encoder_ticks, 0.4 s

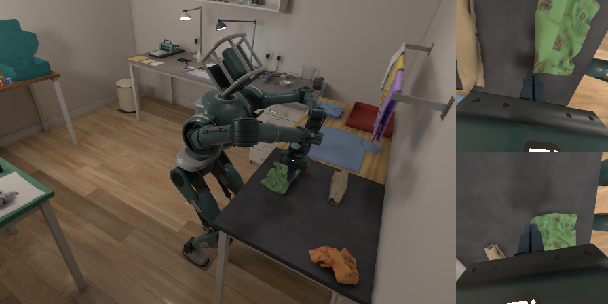R joints 126 24 -120 107 -62 71 160, 410 -83 881, 1 -3 -100, -100 1 -1, 2. L joints 97 44 -86 113 100 -91 -21, 409 140 881, 0 -9 -100, -100 1 0, 3. Torso joints 249. Base. Camera 579 -985 1592, -38 73 -57, 86 50 6
3479,2316,681,3265,1342,2853,3870,2,3151,2551,1068,3332,3182,1011,1806,3,249,0,0,2048

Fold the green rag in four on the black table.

3426,2294,662,3196,1314,2835,3832,1,3115,2523,1050,3260,3141,1035,1756,4,249,0,0,2048
